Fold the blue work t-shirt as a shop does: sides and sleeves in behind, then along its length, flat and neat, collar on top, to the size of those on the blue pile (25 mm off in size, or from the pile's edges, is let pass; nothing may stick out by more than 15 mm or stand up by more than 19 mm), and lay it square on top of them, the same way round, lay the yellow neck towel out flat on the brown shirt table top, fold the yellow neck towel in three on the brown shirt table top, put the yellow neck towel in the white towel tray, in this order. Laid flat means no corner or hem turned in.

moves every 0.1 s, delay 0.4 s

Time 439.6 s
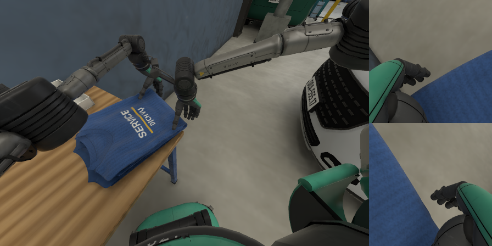C552 R501599327481591464543540581096t515488623i521606624m504607625r488607622l472604602e576512306 L464597365473591470438460432096t515512623i521394624m504394625r488393621l472396602e443541284 E485542

R495498496498499501500 L494499495499499501500m500501500e490500500
R494499497498498501500 L493499495498498501500
R493499496499498501500 L490499494499498501500
R492500495500498500500 L490500493
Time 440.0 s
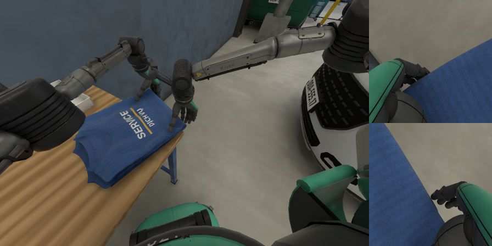C551 R498600325479589460542545579096t515488623i521607624m504607625r488607622l472604602e575513307 L461598363470589467440455434096t515512623i521394624m504393625r488393621l472396602e440541283 E485542

R492499495500498500500i500498501 L488500492500498500500m500502500
R492499495500498500500 L489500492
R493500496 L491500494499498500500
R495500497500499500500 L493499495
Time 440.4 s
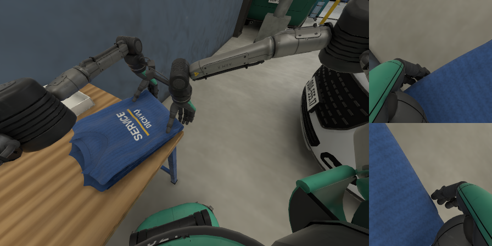C552 R495599323479588458540547579096t515488623i521607624m504607625r488607622l472604602e573513307 L458598360469588465442453433096t515512623i521394624m504393625r488393621l472396602e433542282 E485542

L496499497500499500500
R499500499 Lm500502501
hold
hold
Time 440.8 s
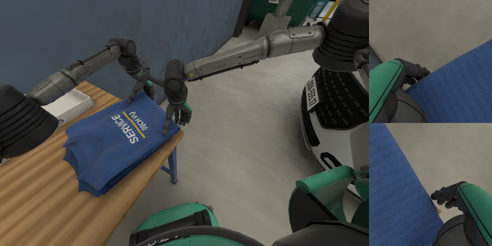C552 R492599322480588458538547580096t515488623i521606624m504607625r488607622l472604602e571513308 L454598358470588464444453432096t515513623i521394624m504393625r488393621l472396602e428543281 E485542

hold
R498499499499499501500 L498499498499499501500
R496499498 L495499496
R493499497499498500500 L490499494499498501500
R490499495499497500500i501499500 L486500492499497500500
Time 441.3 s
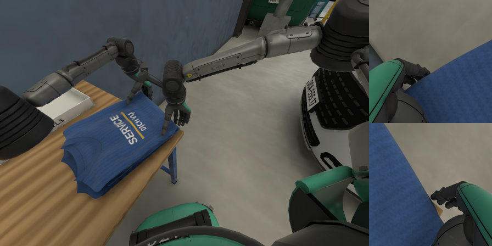C552 R492599321480588458538547580096t515488623i521606624m504607625r488607622l472604602e571513308 L453597357470588464444453432096t515513623i521394624m504394625r488393621l472396602e427544280 E485542

R487499494500497500500 L483500489500497500500
R486499493500496500500 L482500488500497500500
R485499492500496500500 L481500487500496500500
R484500492500496500500e486496501 L480500486499496500500
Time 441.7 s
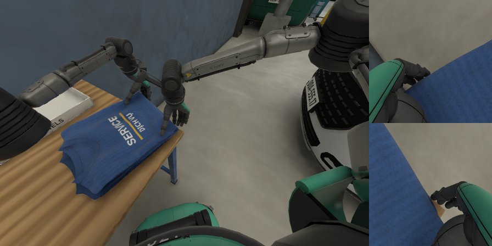C552 R490599321481588456536548580096t515488623i521606624m504607625r488607622l472604602e569513308 L450597355470587462446452431096t515513623i521394624m504394626r488393621l472396602e423544279 E485542

R484500492500496500500 L479499486499496500500
R484499492500496500500i500499500 L479499486500496500500m500501500
R484501492500496500500i500498501 L480501486500496500500
R484500493500496501500i499496501 L479501486499495500500
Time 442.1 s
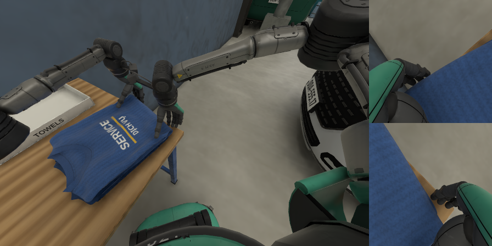C552 R484599318483587455531549582096t515488623i522605624m504607625r488607622l472604602e563513309 L442598350472588461450452428096t515513623i521394624m504394626r488393621l472396602e413546274 E485542

R484499493500496501500i499495501 L479501487499495500500m499501500
R485499492500496500500i500495501 L480501487499496500500
R485499493500497500500i500496501 L481501487499497500500
R486499494500497500500i500494502 L483501488499497500500
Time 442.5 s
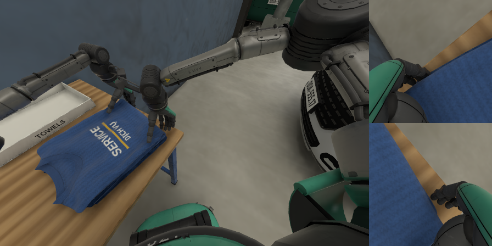C551 R477600315486587454526549583096t515488623i521605624m504607625r488607622l472604602e556514311 L434598345475588459454452425096t515513623i521394624m504394625r488393621l472396602e404547269 E485542

R488500495500497500500i500494502 L485501490499497500500
R491500496501498500500 L488501492499497501500
R494499497501498501500 L492501494
R496499498i501499500 L495501496m500501501
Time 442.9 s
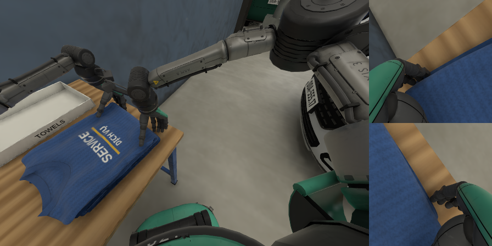C551 R471600312488587453522549584096t515488623i521601625m504607625r488607622l472604602e551515311 L426598340477588458458452423096t515513623i521394624m503393625r488393621l472396602e398548263 E485542

hold
Ri501500500 L499501499m501502501
Ri500501500
hold
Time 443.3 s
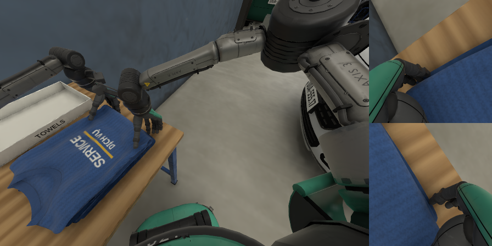C551 R467600311489588453519548586096t515488623i520596627m504607625r488607622l472604602e548515311 L421598337478588457461452421096t515513623i521394624m503394625r488393621l472396602e395548260 E485542

E502500
Ri500506499 E518502
Ri500507498 E548507
Ri500507498 E581512
E607516
E617518
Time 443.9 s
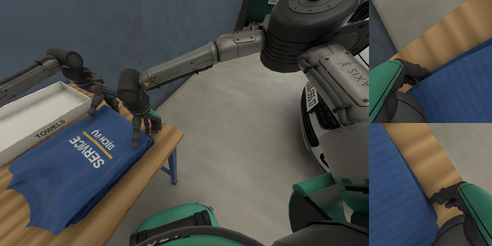C551 R467600311489588453519548585096t515488623i521598626m504607625r488607622l472604602e549515310 L421598337478588457461452422096t515513623i521394624m504393625r488393621l472396602e395548261 E485542

E609516
E583512
Lm500503500
hold
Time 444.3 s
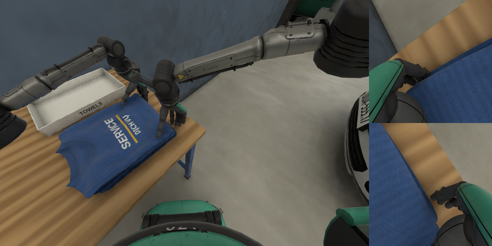C554 R496599317474588459546548575096t515488623i521606624m504607625r488607622l472604602e573514291 L461597358465588467437452439096t515513623i521394624m504393625r488393621l472396602e411547294 E505545

hold
hold
hold
Lm500502501
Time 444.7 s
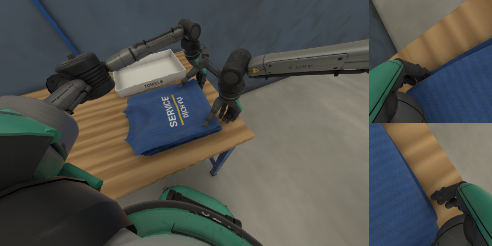C556 R526599315462588470568548555096t515488623i521606624m504607625r488607622l472604602e589514264 L506597364456588480420452463096t515513623i521394624m504393625r488393621l472396602e438547320 E524548

hold
L500500500
R502499502 L502499501e503498503
R505498503500500499500e501498499 L505499503499500501500m501502501e508496504
R508497503e501495498 L507499505499501502500
R508494503501500499500e501493497 L508498506499502502500m500499500
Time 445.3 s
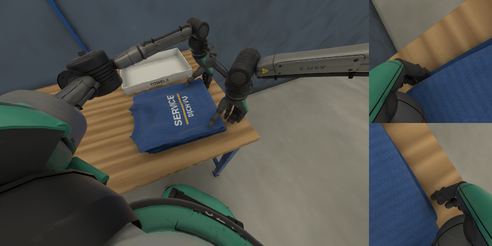C556 R527598314462588471569548554096t515488623i521606624m504607625r488607622l472604602e590514263 L508597364456588481420452464096t515513623i521394624m504394625r488393621l472396602e439547321 E525548

R508494501502500498500e503495496 L507500505499501502500m500498499
R507491499503500496500 L505502505
R506489498503501496500 L502505505
R504489497503500495500 L499507504
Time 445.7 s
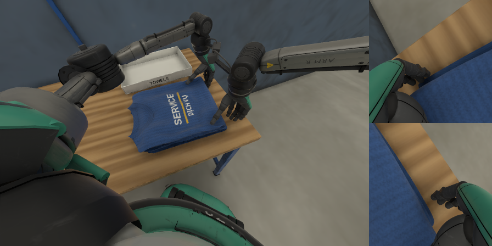C557 R529596315463588471569547554096t515488623i521606624m504607625r488607622l472604602e590511261 L510595365454586480421449466096t515513623i521394624m504396626r488393621l472396602e444544322 E525548

R503488496504500494500 L497504502
R502488495505500494500 L494501500
R502488495505500495500 L492499499
R501488494504500495500 L491499499
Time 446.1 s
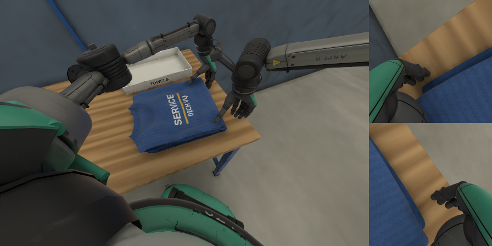C557 R532593315468591475572541556096t515488623i521606624m504607625r488607622l472604602e591508260 L511597367453586480421448466096t515513623i521394624m504394625r488393621l472396602e447544322 E525548

R501488495503500495500 L491500499
R500489495503500495500 L490500500
R499489495503500496500 L491500500
R499490495503500496500 L492500500m499503501
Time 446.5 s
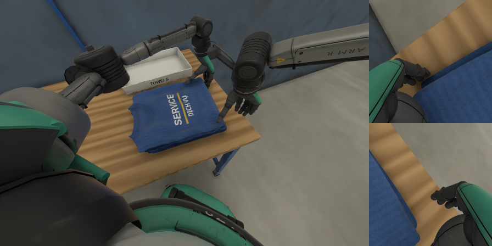C557 R534587313476595482575530559096t515488623i521606624m504607625r488607622l472604602e590503258 L508598367453586480421449466096t515513623i521394624m504392625r488393621l472396602e444545322 E525548

R499493496502500497500 L493500499
R499496498501500498500 L495500499
Lm500503501
R500499500 Lm501504501
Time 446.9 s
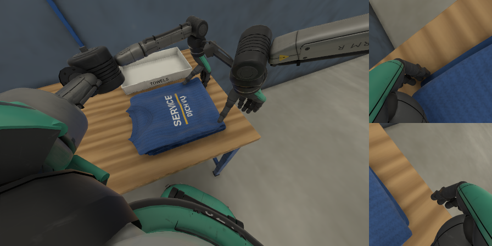C557 R534583311482597486577523560096t515488623i521606624m504607625r488607622l472604602e589499257 L505598368453586480421449466096t515513623i521394624m504392625r488393621l472396602e441545321 E525548

hold
Lm501504501
Rt500504501i500496501m500495500r500495500l500497502 L501499500t500490501i500504501m501506500r500505500l500503502
Rt500510501i500490501m500490500r500490500l500493504 L505498502t500485501i500510501m500511500r500511500l500507504
R500499499501500499500t500511501i500487501m500488500r500488500l500491504 L508495503500500499500t500484501i500512501m500512500r500512500l500509504
R500498500502500498500t500513500i500488500m500488500r500488500l500491504 L508489502502499496500t500487500i500512500m500499500r500512500l501509504
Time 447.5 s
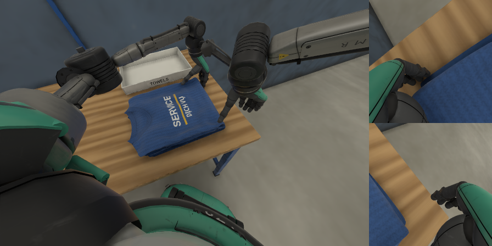C557 R534582311484598487577521560096t515488623i521606624m504607625r488607622l472604602e588498257 L504598367453586480421449466096t515513623i521394624m504393625r488393621l472396602e440545321 E525548

R500496500503500496500t500512500i500489500m500488500r500488500l500492503 L506484500504498493500t500493500i500512500r500512500l501508503
R499494501504500494500t500511500i500490500m500488500r500489500l500491502 L503480499505496489500t500493500i500511500r500511500l500509502
R499492501505500493500t500510500i500495500m500497500r500493500 L501478499506495487500t500491500i500502500m500507500r500501500l500502501
R499492502504499495500t500501500i501500500m500499500r500499500l500497501 L500478501507495486500t500498500i500501500m500501500r500501500l500501500
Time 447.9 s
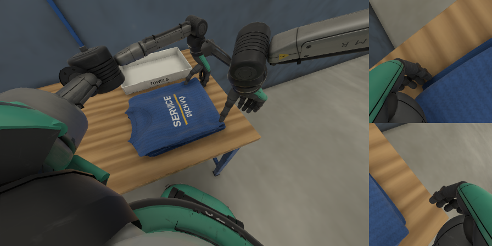C557 R534582311485598488577519560082t515498624i521594626m504596625r488596622l472596606e587497257 L506596368454586480421450466078t515497624i521405625m504404625r488405621l472404606e442544321 E525548

R500494502503499496500t500504500i500498500m500498500r500499500l500498500 L500480502507495486500t500500501i500502500m500506500r500502500l500503500
R500495502503499497500t501516498i500490499m500493499 L501481503507495487500t500502500i500503500m500508500
R500495502503500497500t500501500i500498500m500497500 L501482504507495487500m500512500
R500495502502500497500t500496500 L501485505506496488500m500512500
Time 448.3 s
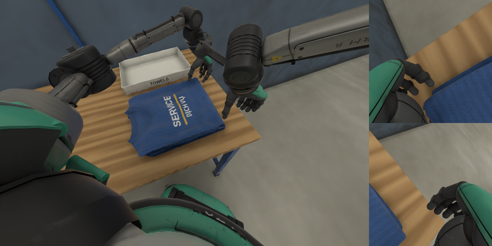C557 R534579312493600494578509561058t515511624i521584625m504585625r488584622l472586609e584495257 L508588369470594485416466458064t515487624i521415625m504401625r488414622l472411609e432544320 E525548

R499496502502499497500 L500488505506497490500t500491500i500505500m500501500
R500497501 L500491504504497492500t501475496i500513498m500503499
R500498500501500499500 L500494503503498495500t500501500i500499500m500504500
Lm500505500
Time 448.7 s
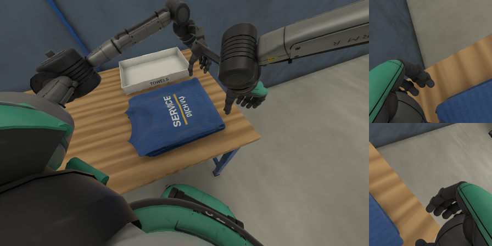C557 R534577313497600498578503562047t515518624i521579625m504581625r488583622l472584609e582493257 L509580370490599495415488449059t515489624i521417625m504411625r488417621l473415609e423544317 E525548

L500499500500500499500
L500500500
hold
Lt500501500
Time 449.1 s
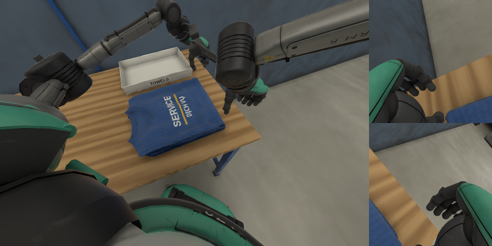C557 R534576313500600500578500563056t515511624i521582625m504582625r488583622l472584609e581492257 L510577372499600500416500446043t515478624i521423625m504416625r488417621l472415609e420545316 E525548

hold
R500496500 L500496499
R500489500e502495498 L500488499501500500500e502496498
R500481499e503490497 L500480500e504492495
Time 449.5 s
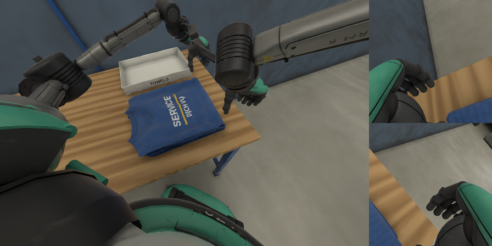C557 R534576313500600500578500563056t515511624i521582625m504582625r488583622l472584609e581492257 L510577372500600500416500446055t515488624i521418625m504417625r488417621l472415609e419545316 E525548

R500475499501500500500e502486496 L500474499e507487494
R500473498e502484496 L499473498e507486495
R500474499e501484496 L500474499e507485495
R500477500e500483496 L500477501e506484495
R500479501e499483497 L501479501e505483495
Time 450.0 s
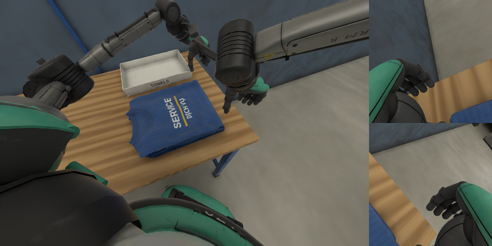C556 R535575315500600500578500563056t515511624i521582625m504582625r488583622l472584609e583493257 L511576374500600501416501446056t515488624i521418625m504418625r488417621l472415609e422547316 E525548

R500480500e499484497 L500481500e505483495
R500480500e499483497 L500480499e505483495
R500479500e499483497 L500479500e505483495
R500481500e499484498 L500481500e505484496
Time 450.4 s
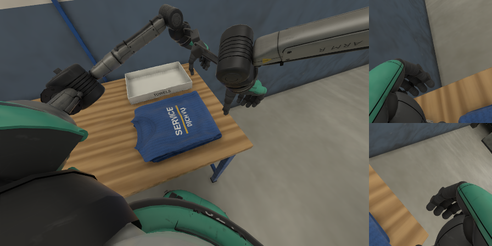C553 R537575319500600501578499562056t515511624i521582625m504582625r488583622l472584609e585497260 L513576378500600501416501446056t515488624i521418625m504418625r488417621l472415609e427551319 E525548

R500482500e500485498 L500483500e505485496
R500483500e500486499 L501483500e506486496
R501486500499500500500e500488500 L500486500e506488495
R501492500e501494501 L500493500e506494495
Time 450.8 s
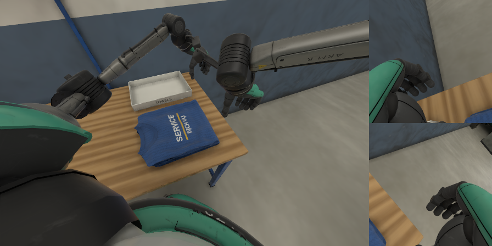C552 R539577323500600501578499562056t515511624i521582625m504582625r488583622l472584609e587500262 L514577382500600501416501446056t515488624i521418625m504418625r488417621l472415609e431554320 E525548

R500498500e501500501 L500499500e504501498
R500501500 L501502500499500500500
L500500501
hold
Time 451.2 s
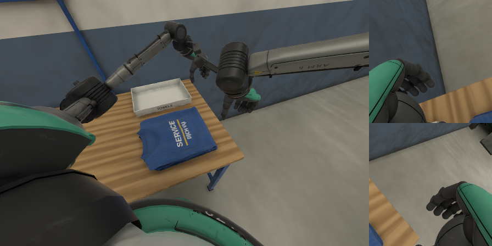C550 R540579325500600500578500562056t515511624i521582625m504582625r488583622l472584609e588505264 L516581384500600501416500446056t515488624i521418625m504418625r488417621l472415609e434558320 E525548

hold
B499501500
L500499499 B495504500
B490509500
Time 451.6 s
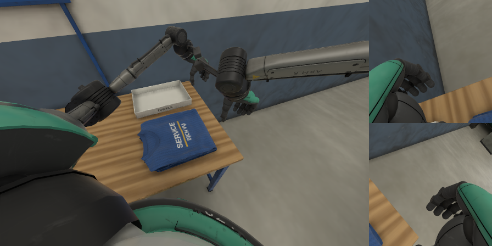C550 R540580325500600500578500562056t515511624i521582625m504582625r488583622l472584609e588506264 L516581384500600500416500446056t515488624i521418625m504418625r488417621l472415609e435560320 E525548

B485514500
B480519500
B475523500
B471526500
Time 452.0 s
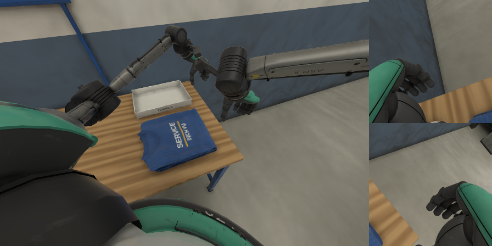C550 R540580325500600500578500562056t515511624i521582625m504582625r488583622l472584609e586506263 L516581384500600500416500446056t515488624i521418625m504418625r488417621l472415609e433560320 E525548

B468529500
B465532500
B463534500
B462535500
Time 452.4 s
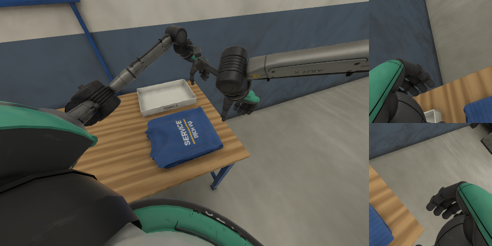C550 R540580325500600500578500562056t515511624i521582625m504582625r488583622l472584609e586506263 L516581384500600500416500446056t515488624i521418625m504418625r488417621l472415609e433560319 E525548

B462535500
B462535499
B462534499
B464532500
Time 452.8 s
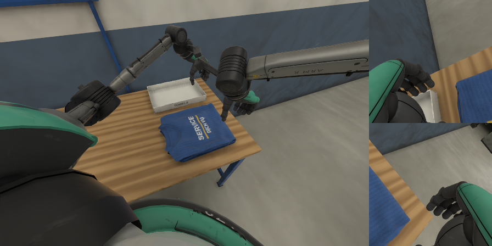C550 R540580325500600500578500562056t515511624i521582625m504582625r488583622l472584609e585506263 L516581384500600500416500446056t515488624i521418625m504418625r488417621l472415609e432560319 E525548

B467530500
B470528500
B473524500
B478520500
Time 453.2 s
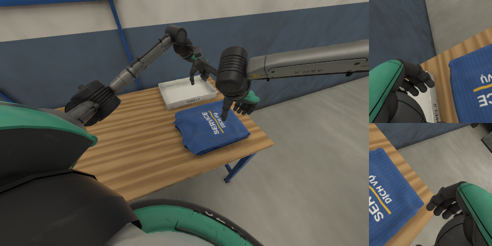C550 R540580325500600500578500562056t515511624i521582625m504582625r488583622l472584609e586506263 L516581384500600500416500446056t515488624i521418625m504418625r488417621l472415609e433560319 E525548

B483516500
B488512500
B493506500
hold
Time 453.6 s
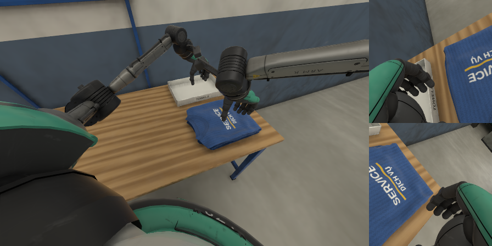C550 R540580325500600500578500562056t515511624i521582625m504582625r488583622l472584609e588506263 L516581384500600500416500446056t515488624i521418625m504418625r488417621l472415609e434560320 E525548

hold
hold
B502498500
B507493500
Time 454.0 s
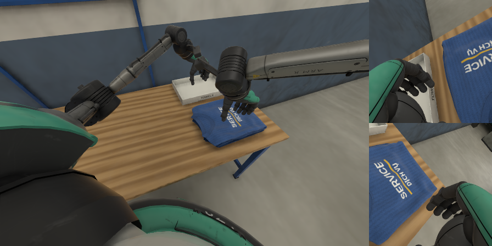C550 R540580325500600500578500562056t515511624i521582625m504582625r488583622l472584609e589506264 L516581384500600500416500446056t515488624i521418625m504418625r488417621l472415609e436560321 E525548

B514487500
B521482500
B527476500
B532472500
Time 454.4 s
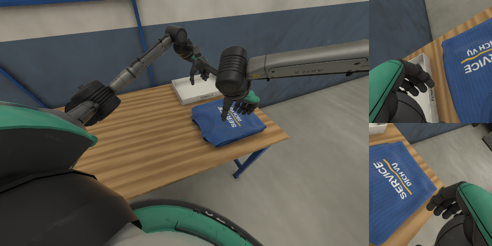C550 R540580325500600500578500562056t515511624i521582625m504582625r488583622l472584609e589506264 L516581384500600500416500446056t515488624i521418625m504418625r488417621l472415609e436560321 E525548

B535469500
B537468500
B538466500
B537467500
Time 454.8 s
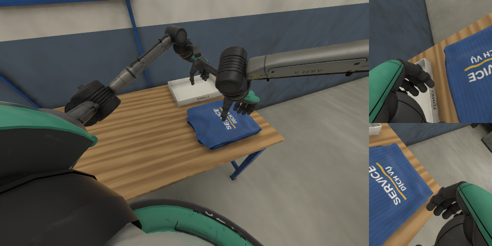C550 R540580325500600500578500562056t515511624i521582625m504582625r488583622l472584609e591506265 L516581384500600500416500446056t515488624i521418625m504418625r488417621l472415609e438560322 E525548

B535468500
B533471500
B529474500
B524479500
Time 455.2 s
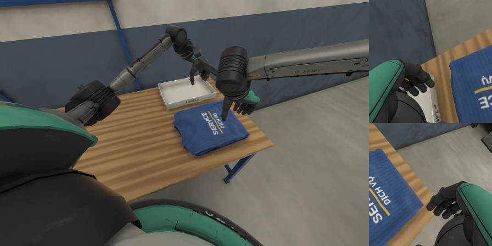C550 R540580325500600500578500562056t515511624i521582625m504582625r488583622l472584609e591506265 L516581384500600500416500446056t515488624i521418625m504418625r488417621l472415609e438560322 E525548

B518484500
B512489500
hold
hold
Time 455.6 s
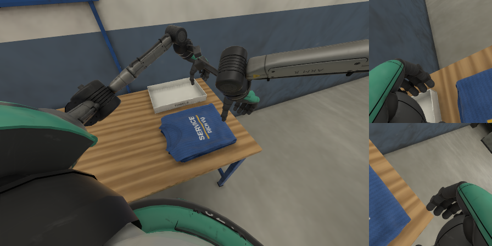C550 R540580325500600500578500562056t515511624i521582625m504582625r488583622l472584609e589506264 L516581384500600500416500446056t515488624i521418625m504418625r488417621l472415609e435560321 E525548

hold
hold
hold
hold
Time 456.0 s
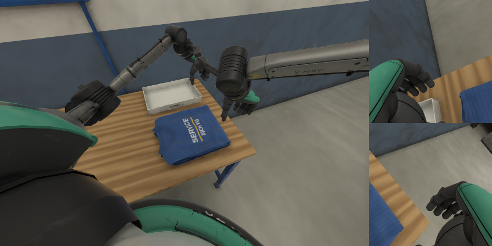C550 R540580325500600500578501562056t515511624i521582625m504582625r488583622l472584609e587506263 L516581384500600500416500446056t515488624i521418625m504418625r488417621l472415609e434560320 E525548

hold
hold
hold
L497502500500497500500t500503500i500498500m500498500r500498500l500498500
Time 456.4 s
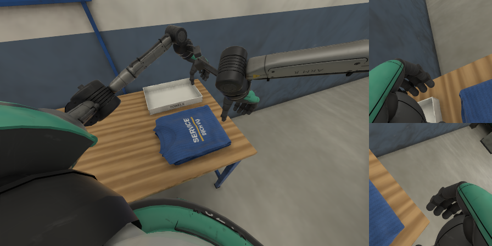C550 R540580325500600500578500562056t515511624i521582625m504582625r488583622l472584609e588506264 L516581384500600500416500446056t515488624i521418625m504418625r488417621l472415609e435560321 E525548

L496506501499494501500t500508500i500492500m500492500r500493500l500495500
L494510502498491501500t500513500i500487500m500487500r500487500l500491498
L493512502498488502500t500517500i500484500m500484500r500484500l500489496
L490514502498486502500t500517498i500487499m500483500r500486500l501490495
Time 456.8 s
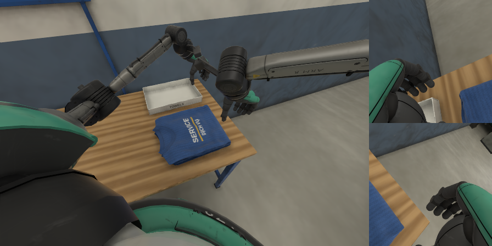C550 R540580325500600500578500562056t515511624i521582625m504582625r488583622l472584609e588506264 L516581384500600500416500446056t515488624i521418625m504417625r488417621l472415609e435560320 E525548

L489516502498484502500t500511498
L489517502498483502500i500495499m500494500r500494500l499493497
L490517501497484502500i500496499r500496500l499494497
L491517500497484503500l498493497
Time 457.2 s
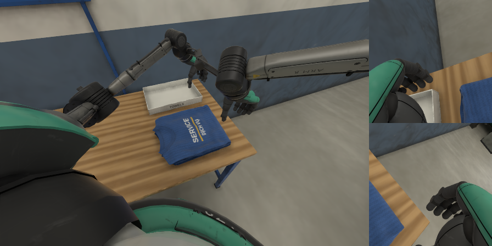C550 R540580325500600500578500562056t515511624i521582625m504582625r488583622l472584609e588506264 L513586385498600497425497434088t515505625i521401626m504402625r488402622l473406607e433561319 E525548

L491517500497484503500
L492517498497484502500
L493516497498483502500
L493516496497484502500
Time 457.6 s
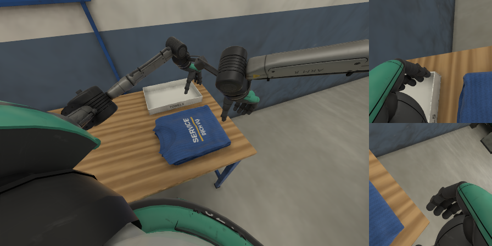C550 R540580325500600500578500562056t515511624i521582625m504582625r488583622l472584609e588506264 L508593386497600492443492418096t515512623i521395624m504394625r488393622l473399604e432564318 E525548

L493516496495484501500
L493515495495484501500
L493514494495484501500
L492514493494485500500
